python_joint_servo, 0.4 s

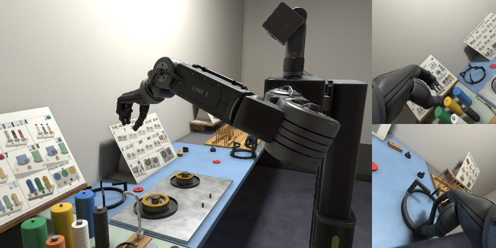R joints 53 109 -114 105 -29 -26 143, 255 -624 63, 15 -11 -98, 77 -61 19, 34, tips 13 8 105, 14 74 106, 5 37 55, -8 33 50, -18 33 45. L joints 96 103 -75 125 91 -51 11, 440 378 400, 34 -8 -94, -91 24 -35, 22, tips 13 -22 104, 20 -56 105, 5 -56 105, -8 -34 55, -18 -33 50. Torso joints 775. Base. Camera 50 998 555, 35 -91 -21, -94 -35 0
right.servo_j([0.926, 1.907, -1.981, 1.827, -0.510, -0.461, 2.488])
right.gripper.move(0.034)
right.move_thumb(0.013, 0.008, 0.105)
right.move_index(0.014, 0.074, 0.106)
right.move_middle(0.005, 0.037, 0.055)
right.move_ring(-0.008, 0.033, 0.050)
right.move_little(-0.018, 0.033, 0.045)
left.servo_j([1.671, 1.790, -1.307, 2.178, 1.593, -0.887, 0.190])
left.gripper.move(0.022)
left.move_thumb(0.013, -0.022, 0.104)
left.move_index(0.020, -0.056, 0.105)
left.move_middle(0.005, -0.056, 0.105)
left.move_ring(-0.008, -0.034, 0.055)
left.move_little(-0.018, -0.033, 0.050)
torso.move(0.775)
base.move(0.000, 0.000, 0.000)

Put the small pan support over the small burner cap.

right.servo_j([0.883, 1.974, -1.896, 1.889, -0.447, -0.443, 2.418])
right.gripper.move(0.020)
right.move_thumb(0.016, 0.045, 0.095)
right.move_index(0.016, 0.040, 0.099)
right.move_middle(0.005, 0.037, 0.054)
right.move_ring(-0.008, 0.034, 0.048)
right.move_little(-0.018, 0.034, 0.043)
left.servo_j([1.670, 1.792, -1.309, 2.178, 1.595, -0.885, 0.186])
left.gripper.move(0.021)
left.move_middle(0.005, -0.057, 0.105)
